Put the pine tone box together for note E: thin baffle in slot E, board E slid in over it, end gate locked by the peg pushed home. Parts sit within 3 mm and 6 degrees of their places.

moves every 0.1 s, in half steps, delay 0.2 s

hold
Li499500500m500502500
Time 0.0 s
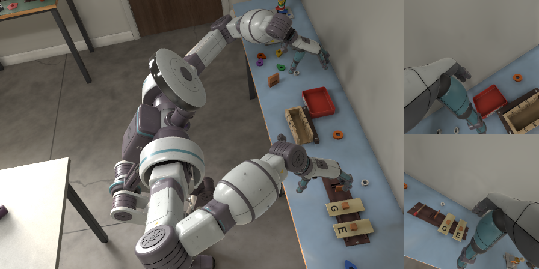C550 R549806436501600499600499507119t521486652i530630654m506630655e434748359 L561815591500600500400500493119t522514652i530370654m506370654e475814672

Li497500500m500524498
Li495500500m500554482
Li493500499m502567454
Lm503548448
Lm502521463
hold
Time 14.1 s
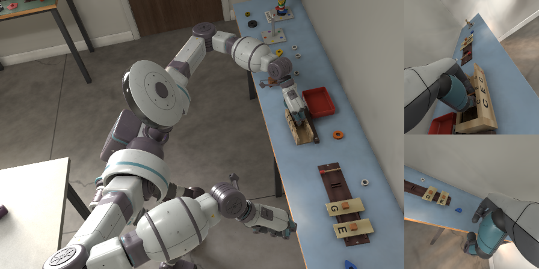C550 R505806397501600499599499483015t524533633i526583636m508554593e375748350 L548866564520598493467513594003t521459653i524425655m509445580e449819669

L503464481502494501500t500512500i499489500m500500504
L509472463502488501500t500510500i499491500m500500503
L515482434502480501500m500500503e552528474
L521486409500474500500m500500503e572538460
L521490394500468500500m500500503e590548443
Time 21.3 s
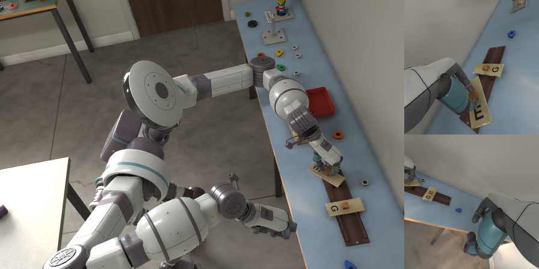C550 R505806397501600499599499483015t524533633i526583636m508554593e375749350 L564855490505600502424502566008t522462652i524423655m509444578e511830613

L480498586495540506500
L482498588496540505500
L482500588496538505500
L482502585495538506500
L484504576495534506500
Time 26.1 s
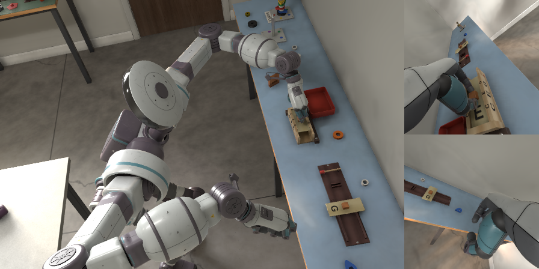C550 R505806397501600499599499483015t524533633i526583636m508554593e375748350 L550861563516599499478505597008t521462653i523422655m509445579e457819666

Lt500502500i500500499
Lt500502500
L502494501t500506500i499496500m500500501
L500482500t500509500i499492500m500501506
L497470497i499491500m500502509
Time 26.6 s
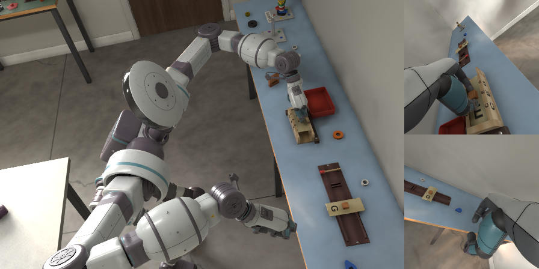C550 R505806397501600499599499483015t524533633i526583636m508554593e375748350 L550861564516599499478505597013t521465653i523418655m509445579e457819666

L494468492500494497500i499495500m500501509
L486472483500486494500i500499500m500500507
L478478473499478489500t500500501i500501500m500499505
L471484467499474486500
L472490468498476487500
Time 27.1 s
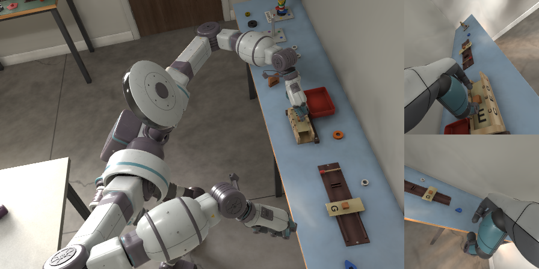C550 R505806397500600499599499483015t524533633i526583636m508554593e375748350 L548854561520598500470506595024t521472653i522411655m509446591e455817667

L477494475498480490500
L486498483500486494500
L492498491
L498500496498498499500
L500500500
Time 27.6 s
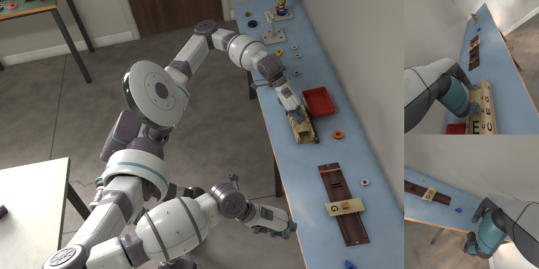C550 R505806397501600499599499483015t524533633i526583636m508554593e375748350 L543852555526596504456509589023t521472654i522411655m509446592e453816668

hold
hold
B500501501
B499505503
B497511506
B495517509
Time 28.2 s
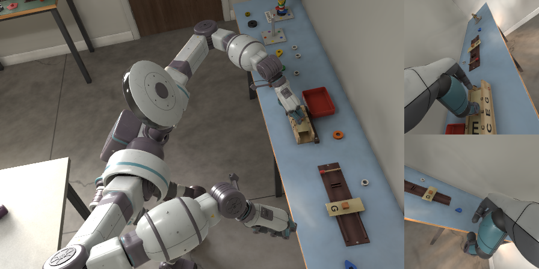C550 R506806397501600499599499483015t524533633i526583636m508554593e376748350 L543852556527596503456509589023t521472654i522411655m509446593e452816669

B494523513
B493528516
L500500503500500500500 B491532518
B490535519
B490537521
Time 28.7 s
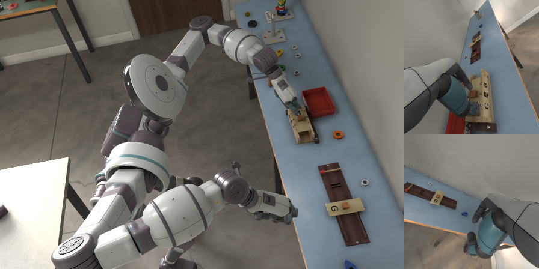C550 R509806413501600499599499487015t524533633i526583636m508554593e382748363 L540852573527596504452509587023t521472654i522411655m509446593e444816685

B490538522
B489538522
B489537521
B490535520
B491533519
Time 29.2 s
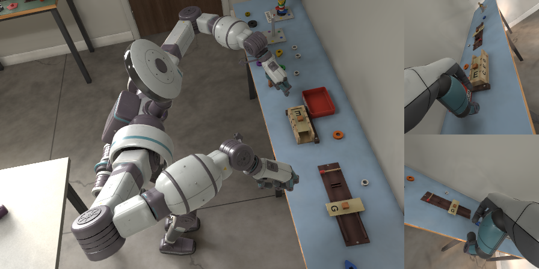C550 R514806443500600499600499494015t524533633i526583636m508554593e391748384 L533852605526596506446509583023t521472654i522411655m509446593e428816709

L500500497 B492529517
B494525514
B495520511
B496514508
B498508504
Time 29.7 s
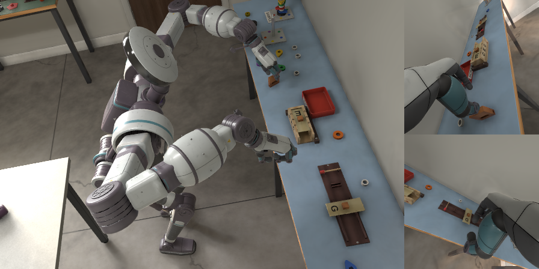C550 R515806468501600499600499500015t524533633i526583636m508554593e396748399 L525852630526596508441510580023t521472654i522411655m509446593e415816727

hold
hold
hold
hold
hold
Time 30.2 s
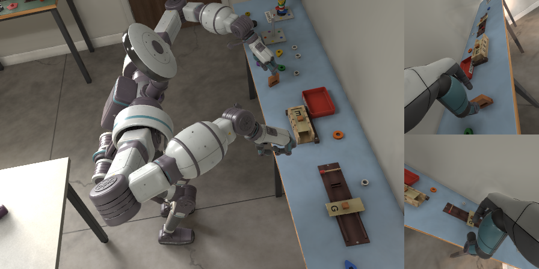C550 R516806472501600499600499501015t524533633i526583636m508554593e397748401 L523852634526596508440509579023t521472654i522411655m509446593e414816729

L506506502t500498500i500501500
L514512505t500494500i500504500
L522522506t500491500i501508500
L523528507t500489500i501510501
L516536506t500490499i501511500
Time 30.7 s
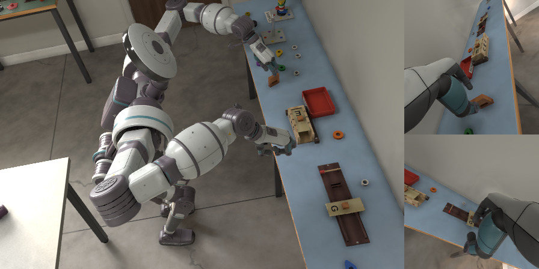C550 R516806472501600499600499501015t524533633i526583636m508554593e397748401 L525854635526596508440509579019t521468654i522413655m509446593e415817729

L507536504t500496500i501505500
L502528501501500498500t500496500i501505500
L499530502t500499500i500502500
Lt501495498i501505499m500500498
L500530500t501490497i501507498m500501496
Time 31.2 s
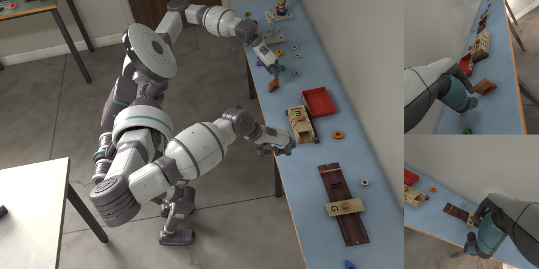C550 R515806472501600499600499502015t524533633i526583636m508554593e397748401 L528858636528596508440511579001t521458653i524427654m509446593e415818728

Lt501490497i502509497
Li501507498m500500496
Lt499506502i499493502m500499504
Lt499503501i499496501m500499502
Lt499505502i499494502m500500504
